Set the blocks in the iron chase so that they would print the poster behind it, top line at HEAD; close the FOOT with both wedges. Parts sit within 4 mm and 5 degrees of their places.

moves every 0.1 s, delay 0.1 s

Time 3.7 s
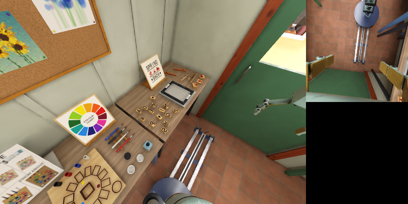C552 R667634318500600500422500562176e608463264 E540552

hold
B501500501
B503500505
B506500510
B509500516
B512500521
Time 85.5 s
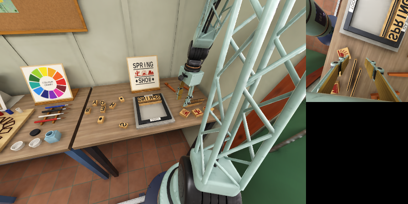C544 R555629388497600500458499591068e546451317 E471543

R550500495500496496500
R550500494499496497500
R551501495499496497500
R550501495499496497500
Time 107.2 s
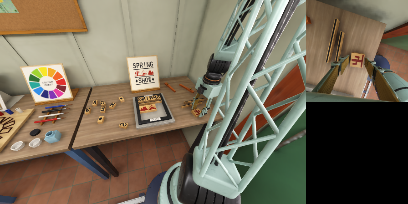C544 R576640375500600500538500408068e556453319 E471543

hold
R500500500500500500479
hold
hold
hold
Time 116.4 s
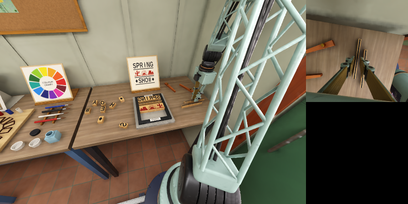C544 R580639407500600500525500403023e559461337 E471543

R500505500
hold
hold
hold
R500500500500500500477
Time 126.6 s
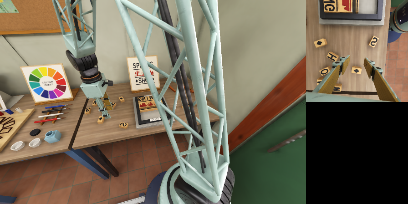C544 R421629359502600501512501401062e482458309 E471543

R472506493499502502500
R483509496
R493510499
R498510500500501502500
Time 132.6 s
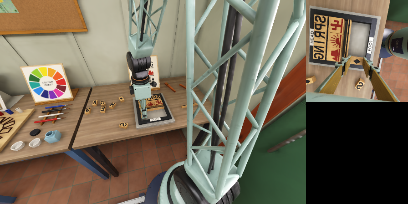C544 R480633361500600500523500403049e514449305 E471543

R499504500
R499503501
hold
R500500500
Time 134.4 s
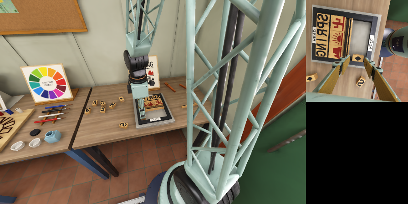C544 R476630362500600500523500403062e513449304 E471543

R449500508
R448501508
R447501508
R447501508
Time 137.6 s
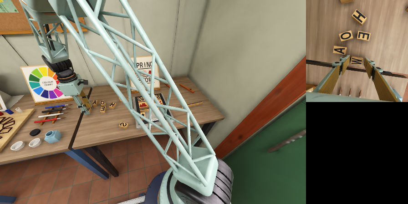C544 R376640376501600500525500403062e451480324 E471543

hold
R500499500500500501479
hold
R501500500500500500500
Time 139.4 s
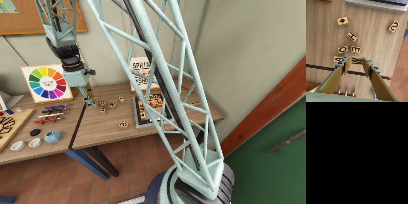C544 R400622373498600500525501403049e474464315 E471543

R553499493
R553500494
R553500494
R552500494500501498500
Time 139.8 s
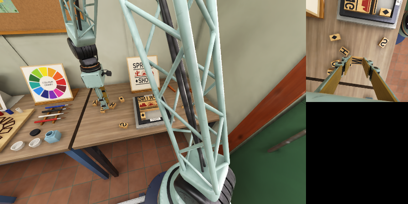C544 R420621371498600500525501403049e485458312 E471543

R553500493
R553500493
R553500493
R552500493
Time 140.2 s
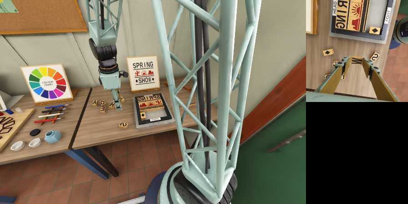C544 R443621368497600500524501403049e499453307 E471543

R552500493
R553500494
R553500494
R550500494
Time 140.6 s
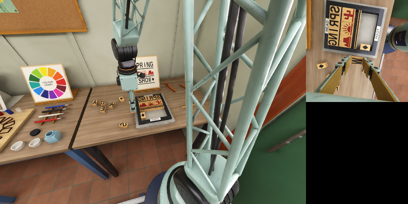C544 R466621366497600500524501403049e511449301 E471543

R545501494500501496500
R537504495
R528507497
R517509498
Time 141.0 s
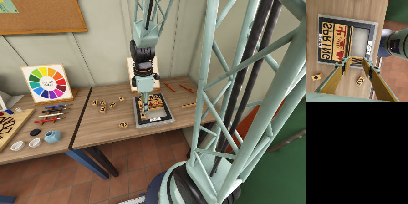C544 R484622364498600500523501403049e520447297 E471543

R508511500
R502510500
R500507500
R500504500500500500500
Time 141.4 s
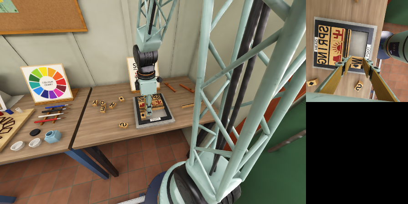C544 R488626363500600500523500403049e520447300 E471543

hold
R500500500
hold
hold
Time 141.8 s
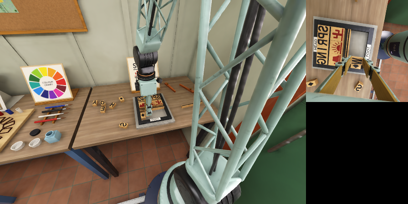C544 R488627363500600500523500403049e519448301 E471543

R500504500
R500508500
R500511500
R500512500
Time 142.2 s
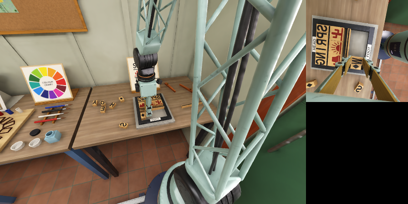C544 R488630363500600500523500403049e518448302 E471543

R499511500
R498508500
R499504500
R500503500
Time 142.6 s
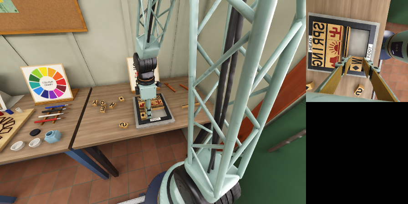C544 R487634363500600500523500403049e516449307 E471543

R500501499
hold
hold
hold
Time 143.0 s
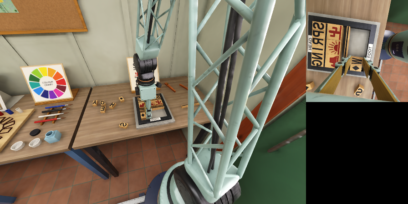C544 R487634363500600500523500403049e516450307 E471543

R500500500500500500512
hold
hold
hold
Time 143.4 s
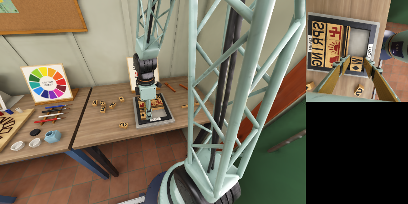C544 R487634363500600500523500403061e516450307 E471543

R500499500
R500494500
R498489501
R488487505500498500500
R475490511500496500500
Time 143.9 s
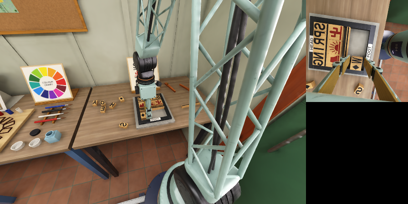C544 R487632363500600500523500403061e517449305 E471543

R461495515499494500500
R452499519499494500500
R447501521500494501500
R447501521500493502500
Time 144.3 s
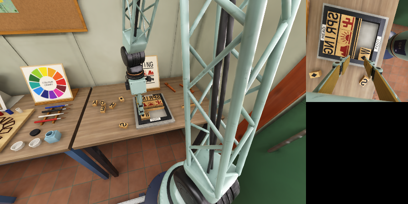C544 R471629369502600500531499405061e509451308 E471543

R447501520500493502500
R447501521500494502500
R447501521501494503500
R448501521501493503500
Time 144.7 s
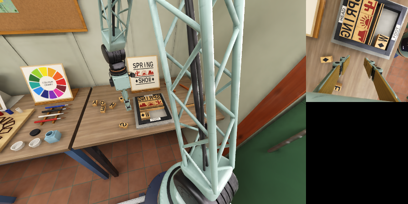C544 R448629378502600499540498408061e496457317 E471543

R448500520501493503500
R447501521500494502500
R447501521500494502500
R448501521501493502500
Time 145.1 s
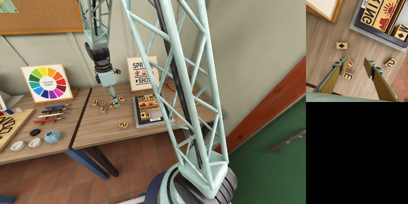C544 R425629386502600499548498413061e482464324 E471543

R452501519501493503500
R456502518501494503500
R466504514501494502500
R474506510501494502500
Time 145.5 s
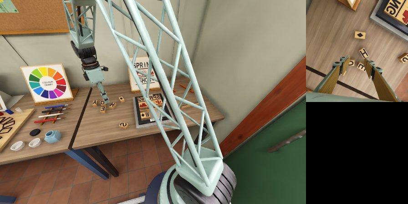C544 R404629394502600499557498418061e470472330 E471543

R484510507501495503500
R493512504501497502500
R498510502
R499507500
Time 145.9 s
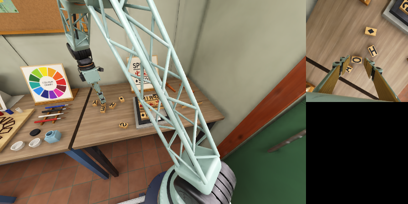C544 R396633397502600499563498422061e464477334 E471543

R501503500
hold
hold
hold
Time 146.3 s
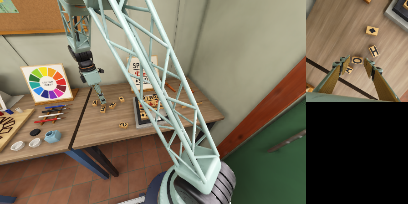C544 R396635397501600500563499422061e463477334 E471543

R501504500500499501500
R502508500
R502511500
R500510500
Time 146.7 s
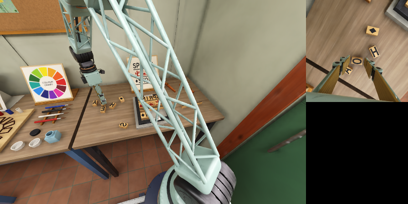C544 R397637397500600500564500423061e464478335 E471543

R500507500
hold
R500500500
hold
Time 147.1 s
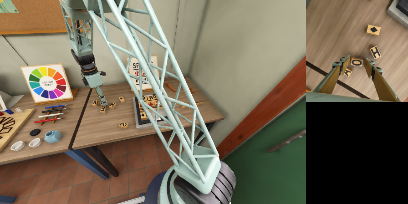C544 R397639397500600500564500423061e463479336 E471543

R500500500500500500480
hold
hold
hold
hold
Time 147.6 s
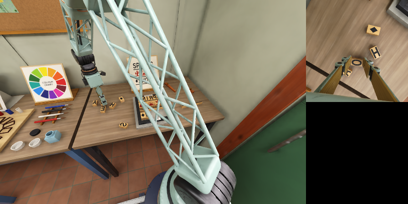C544 R397639397500600500564500423049e463479336 E471543

hold
R500490500
R501479500
R507467497500502500500
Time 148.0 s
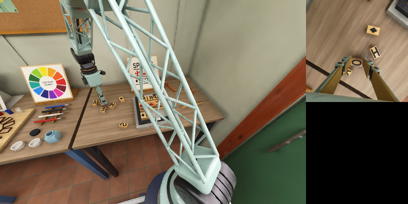C544 R397635397500600500564500423049e464477334 E471543

R515464495500503499500
R531469489500504499500
R543480486499506499500
R550490483499506500500
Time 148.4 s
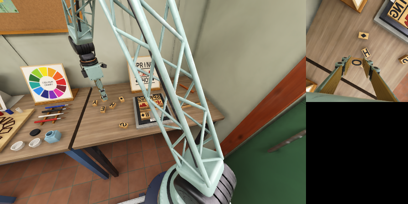C544 R407623394499600501559501419049e473470328 E471543

R552497482499506499500
R553500482499506498500
R553500483499506497500
R553500482499506497500
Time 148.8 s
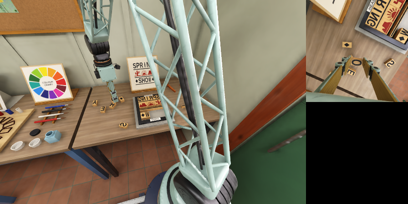C544 R429621387498600501551502414049e488460320 E471543

R552500482499506498500
R553500482499506498500
R553500483499505498500
R553500482499505497500
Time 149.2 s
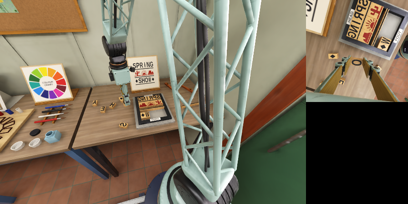C544 R452621379498600501544502410049e502454312 E471543

R553500482499506497500
R552500482499506497500
R552500483499506497500
R549500484499506497500
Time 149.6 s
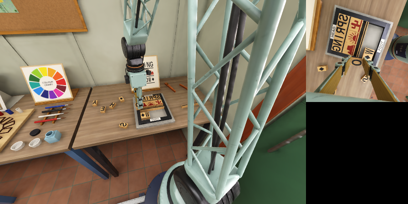C544 R475621372498600501536501407049e514449304 E471543

R544501485499506497500
R536504488499506497500
R527507491499506497500
R516509494499504497500
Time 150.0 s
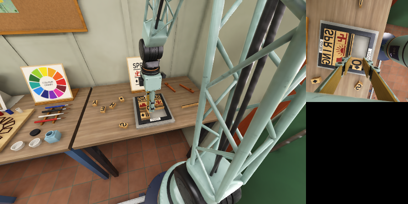C544 R493622366498600500527501404049e523446298 E471543

R507511498500502498500
R502510500
R501508500
hold
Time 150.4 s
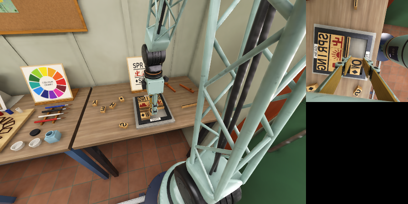C544 R496627365500600500524500403049e523447300 E471543

R500501500500501500500
R500500500
hold
hold
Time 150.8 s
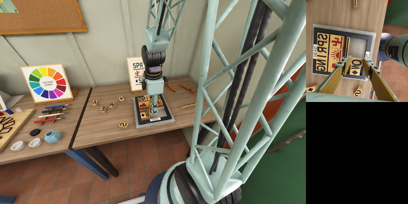C544 R496627365500600500523500403049e522447301 E471543

hold
R500504500
R501508500
R500511500
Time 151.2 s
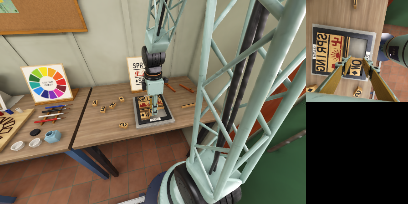C544 R496629365500600500523500403049e522448303 E471543

R500512500
R499511500
R499508500
R499504500
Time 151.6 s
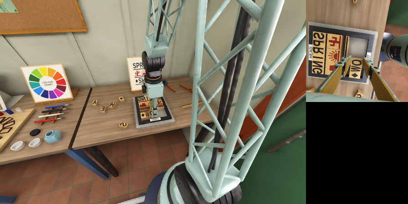C544 R496633365500600499523499403049e520449307 E471543

R500502500
R500501499
hold
hold
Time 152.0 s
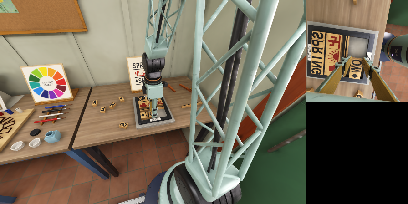C544 R496634365500600500523500403049e519449308 E471543

R500500501500500500513
hold
hold
hold
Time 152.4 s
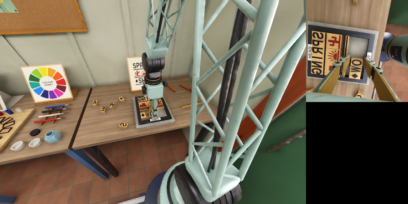C544 R496634365500600500523500403062e519449308 E471543

R500497500
R499491500
R493487502500501500500
R482488506500504500500
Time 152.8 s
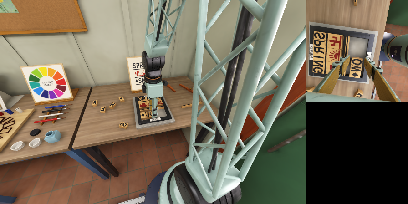C544 R495632365500600500523500403062e520449306 E471543

R468493510500506500500
R456497514500507500500
R450500517499507500500
R448501518499508501500
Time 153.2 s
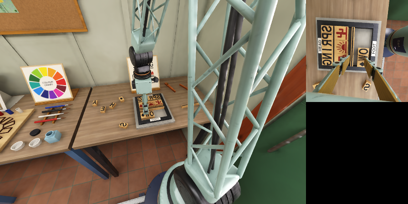C544 R480629370501600500514500401062e515449307 E471543

R449501517500508502500
R449501517500508503500
R448501518500508503500
R449501517500507502500
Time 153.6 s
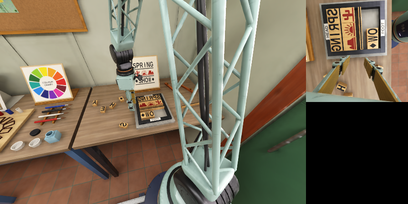C544 R458629377502600499501499400062e502454314 E471543

R449500517501507502500
R449500518501508503500
R450501517501508503500
R454502515500508502500
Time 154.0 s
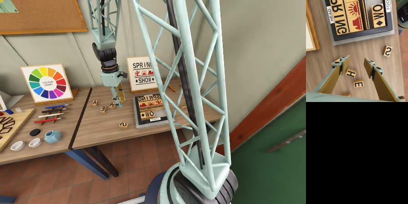C544 R435629385502600500489500401062e490460321 E471543

R460503513500508502500
R469505512501508503500
R479508507501506503500
R489510504501504502500
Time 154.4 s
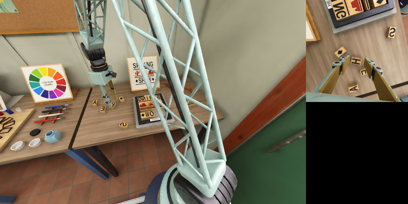C544 R419630389502600499478500403062e479466326 E471543

R496511502501503502500
R500509501
R501505500
R500502500
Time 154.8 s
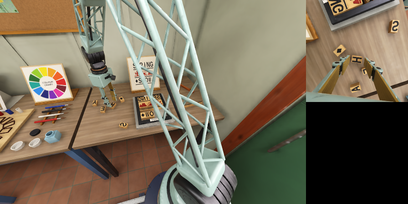C544 R417634390500600500474500403062e476468329 E471543

R500500500
hold
hold
R500504500
R500508500
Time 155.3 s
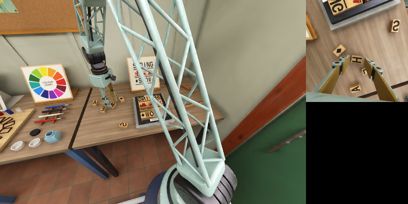C544 R417635390500600500474500403062e476468329 E471543

R500511500
R500511500
R500507500
hold
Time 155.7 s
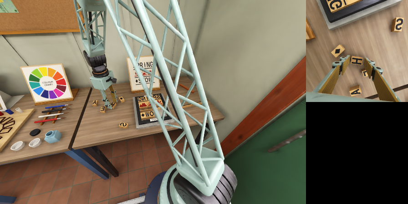C544 R417640390500600500474500403062e474470331 E471543

hold
hold
R500501500500500500479
hold
R500500500
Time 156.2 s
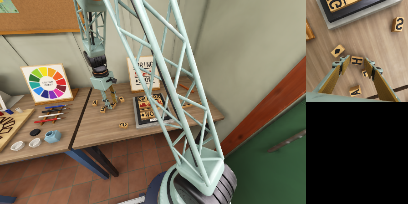C544 R417639390500600500474500403062e474470331 E471543

hold
hold
hold
hold
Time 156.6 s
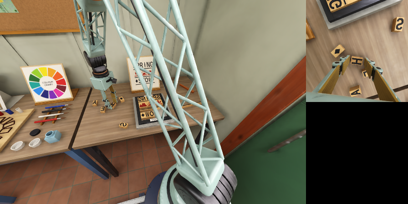C544 R417639390500600500474500403059e474470331 E471543

hold
hold
hold
R500490500
R501479500
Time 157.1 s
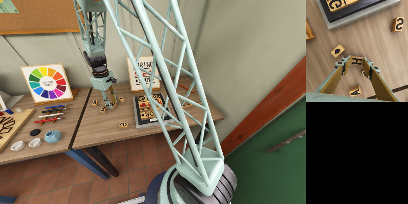C544 R417639390500600500474500403049e474470331 E471543

R507468498500498500490
R515464496500496500500
R530469491499494499500
R541480488499493499500
